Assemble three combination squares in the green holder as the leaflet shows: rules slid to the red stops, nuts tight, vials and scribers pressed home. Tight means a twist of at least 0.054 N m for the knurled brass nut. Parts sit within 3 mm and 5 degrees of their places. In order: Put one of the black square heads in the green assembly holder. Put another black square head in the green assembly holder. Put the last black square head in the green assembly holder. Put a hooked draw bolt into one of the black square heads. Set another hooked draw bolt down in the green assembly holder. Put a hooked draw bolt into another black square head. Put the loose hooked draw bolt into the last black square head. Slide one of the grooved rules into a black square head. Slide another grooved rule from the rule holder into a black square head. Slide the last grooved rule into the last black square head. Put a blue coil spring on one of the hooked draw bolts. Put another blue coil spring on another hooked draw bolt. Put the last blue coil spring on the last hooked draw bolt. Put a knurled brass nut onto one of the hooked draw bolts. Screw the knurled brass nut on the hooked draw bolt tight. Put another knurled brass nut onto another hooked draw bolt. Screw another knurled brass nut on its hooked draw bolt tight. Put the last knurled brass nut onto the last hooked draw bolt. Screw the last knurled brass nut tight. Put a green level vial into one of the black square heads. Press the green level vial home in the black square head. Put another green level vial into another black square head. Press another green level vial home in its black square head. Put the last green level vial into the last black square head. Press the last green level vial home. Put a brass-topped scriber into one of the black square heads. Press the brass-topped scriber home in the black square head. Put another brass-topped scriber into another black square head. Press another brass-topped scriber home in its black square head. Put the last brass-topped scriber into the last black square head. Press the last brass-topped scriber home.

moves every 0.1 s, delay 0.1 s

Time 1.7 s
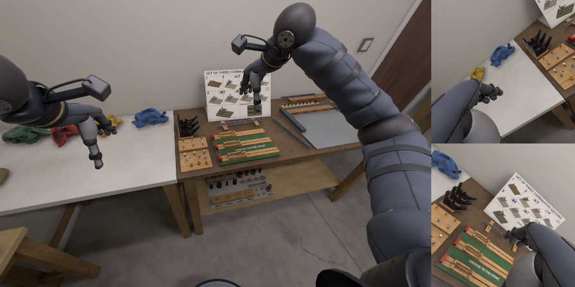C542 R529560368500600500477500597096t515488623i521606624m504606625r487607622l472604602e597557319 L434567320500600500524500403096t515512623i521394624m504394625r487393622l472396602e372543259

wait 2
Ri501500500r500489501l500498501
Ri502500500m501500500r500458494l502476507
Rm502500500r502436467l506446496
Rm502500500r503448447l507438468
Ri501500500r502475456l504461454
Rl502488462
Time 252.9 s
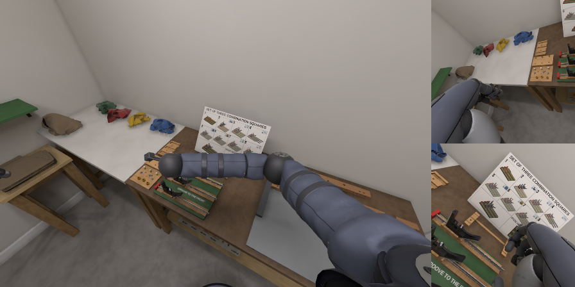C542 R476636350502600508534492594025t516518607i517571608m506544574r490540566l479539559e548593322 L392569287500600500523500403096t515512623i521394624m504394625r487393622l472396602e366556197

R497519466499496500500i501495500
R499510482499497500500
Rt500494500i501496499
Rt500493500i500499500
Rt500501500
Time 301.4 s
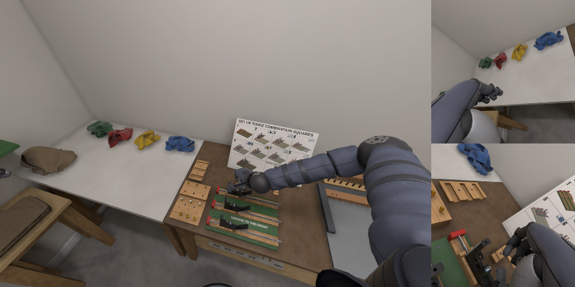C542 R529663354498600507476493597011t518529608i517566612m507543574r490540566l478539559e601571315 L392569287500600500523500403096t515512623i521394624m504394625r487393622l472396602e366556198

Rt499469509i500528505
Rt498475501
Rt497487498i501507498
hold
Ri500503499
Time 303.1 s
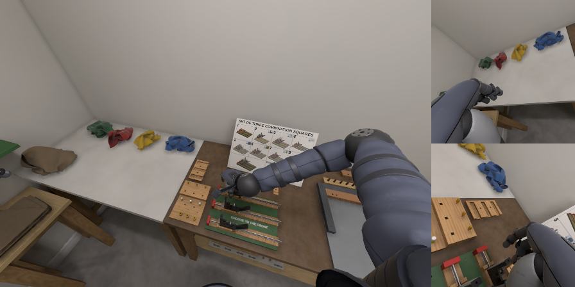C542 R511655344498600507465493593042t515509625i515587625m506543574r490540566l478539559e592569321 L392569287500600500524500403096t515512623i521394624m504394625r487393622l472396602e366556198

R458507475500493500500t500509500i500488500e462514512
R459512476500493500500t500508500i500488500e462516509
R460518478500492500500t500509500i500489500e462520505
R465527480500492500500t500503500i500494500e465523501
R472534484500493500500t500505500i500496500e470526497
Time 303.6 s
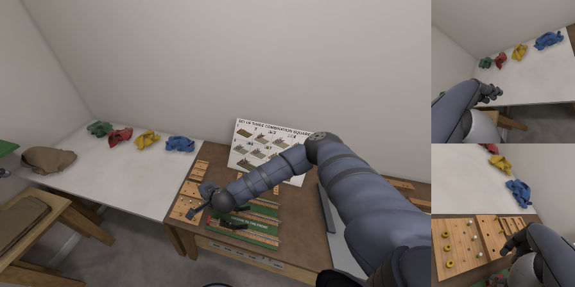C542 R488660331497600506452493588017t515524625i515569626m507543574r490540566l478539559e572578326 L392569287500600500524500403096t515512623i521394624m504394625r487393622l472396602e366556198

R482538490500494501500t500504499i500496499m500500499e480525494
R492536495500496501500t500505499i500495499m500500497r500501498l501500498
R498523498500498500500t500501500i500499500m499500500r500500501l501500500
R501508499500499500500m500500501
Rl500500501
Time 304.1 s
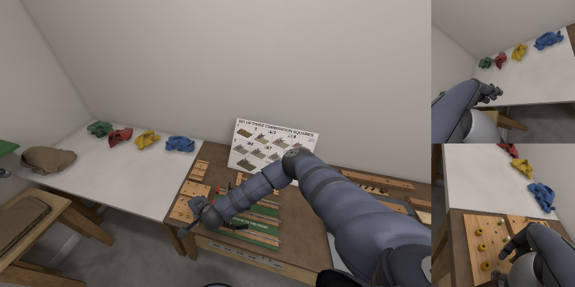C542 R479678326497600506444493583008t515530624i515563625m506543573r491540565l479539558e561589324 L392569287500600500523500403096t515512623i521394624m504394625r487393622l472396602e366556198

hold
R499501500
R495506498
R492512496
R494515497
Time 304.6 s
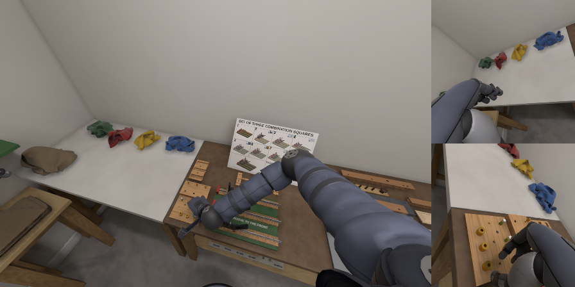C542 R478679326496600506444493583010t515528625i515564625m507543574r491540566l479539559e561591323 L392569287500600500524500403096t515512623i521394624m504394625r487393622l472396602e366556198

R498514500
R500508500e497503499
hold
hold
hold
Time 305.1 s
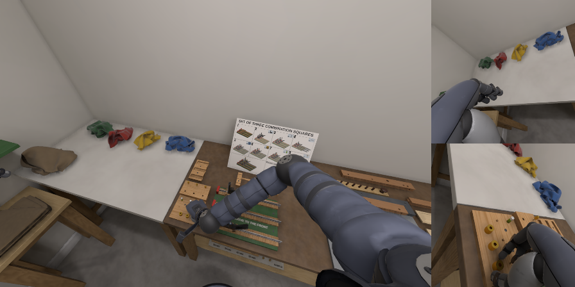C542 R477684325496600506444493583010t515529625i515564625m507543574r491540566l479539559e558594322 L392569287500600500523500403096t515512623i521394624m504394625r487393622l472396602e366556198

Rt500505500i500496500
Rt500506500i500495500
Rt500506500i500495500
Ri500496500
Rt500506498i501494498m500500499r499500499
Rt501511496i502489496m500500497r500500497l500500498
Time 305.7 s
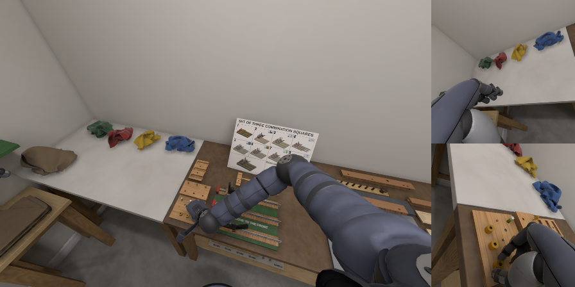C542 R477684325496600506444493583004t515533625i515561626m507543574r491540566l479539559e558594322 L392569287500600500523500403096t515512623i521394624m504394625r487393622l472396602e366556198

R500499500500499500500t501515494i502486494
R501491500500493500500i502487495m500500497r500500497l501500497
R502481500500487500500i502486495m500500497r500500497
R504475499500480500500t501514496m500500497r500500497l501501497e514469512
R507473498500474500500m500500497r500500497e516460513
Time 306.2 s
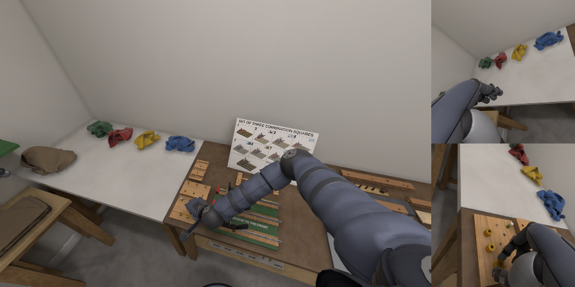C542 R477679325496600505433493574002t515535624i516559625m507544570r490540562l479539556e560590324 L392569287500600500523500403096t515512623i521394624m504394625r487393622l472396602e366556198

R511473498500471500500e518458511
R514475497499471500500m500500497r500500497l500500498e517459508
R517477496499471500500e514458506
R519479495499472500500
R521481495499472500500m500500497r499501498l500501498
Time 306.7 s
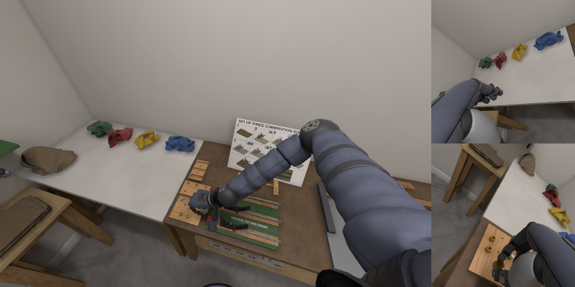C542 R484665323494600503405493529002t515534624i516559625m507544566r491540558l479540553e569568329 L392569287500600500523500403096t515512623i521394624m504394625r487393622l472396602e366556198

R522483495500471500500
R525486495500471500500
R526488494499472500500m500501499r500502499l500501499
R526491494499471500500
R526493494500471500500e504487498
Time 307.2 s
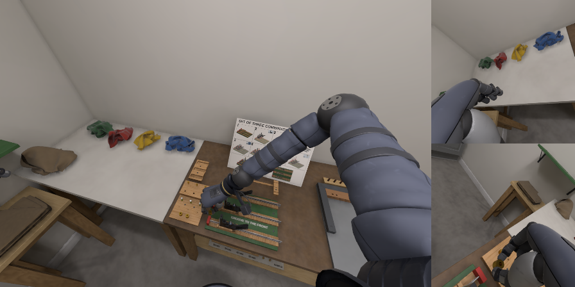C542 R497657320493600499403493476002t515534624i516559625m507544563r490541556l478541551e574551329 L392569287500600500523500403096t515512623i521394624m504394625r487393622l472396602e366556198

R527496494500471499500e506495498
R528499493500472499500e508500498
R528502493500472500500e509507498
R526507493499472500500e508516499
R519516496499475499500e505524500
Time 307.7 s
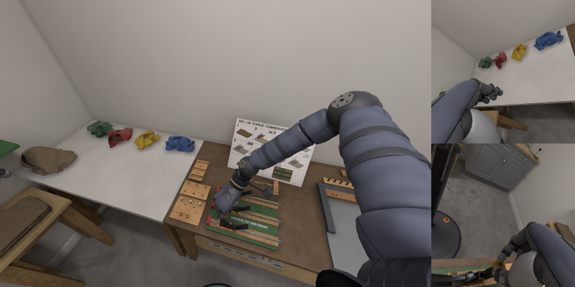C542 R512656316494600496429493430002t515534624i516559625m507545563r490542556l478542551e578549327 L392569287500600500524500403096t515512623i521394624m504394625r487393622l472396602e366556198

R512521498500479499500e499528501 Le500501501
R506515498500488499500e497518501
Re499507500
R499501499500500500500
R500500500
